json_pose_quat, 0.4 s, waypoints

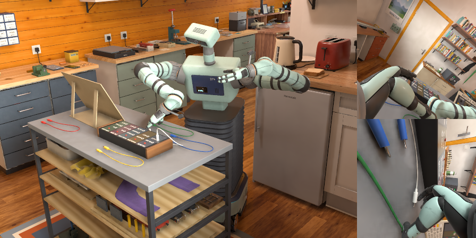R 548 -167 18, -45 -46 -76, 82 -54 -16, 38, tips 13 4 98, 13 74 99, 5 37 62. L 516 188 301, -3 -98 -17, -99 0 13, 81, tips 13 10 103, 18 -89 104, 3 -89 105. Base. Camera 2206 635 748, -87 -35 -35, -36 93 -4
{"right": {"position": [0.548, -0.167, 0.018], "rotation": [0.092, 0.813, 0.469, -0.332], "gripper": 0.038, "thumb": [0.013, 0.004, 0.098], "index": [0.013, 0.074, 0.099], "middle": [0.005, 0.037, 0.062]}, "left": {"position": [0.516, 0.188, 0.301], "rotation": [0.489, 0.569, -0.513, 0.417], "gripper": 0.081, "thumb": [0.013, 0.010, 0.103], "index": [0.018, -0.089, 0.104], "middle": [0.003, -0.089, 0.105]}, "base": [0.000, 0.000, 0.000]}

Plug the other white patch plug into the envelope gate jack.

{"right": {"position": [0.557, -0.169, 0.016], "rotation": [0.083, 0.833, 0.438, -0.327], "gripper": 0.027, "thumb": [0.013, 0.015, 0.094], "index": [0.014, 0.065, 0.096], "middle": [0.005, 0.037, 0.061]}, "left": {"position": [0.515, 0.188, 0.301]}}
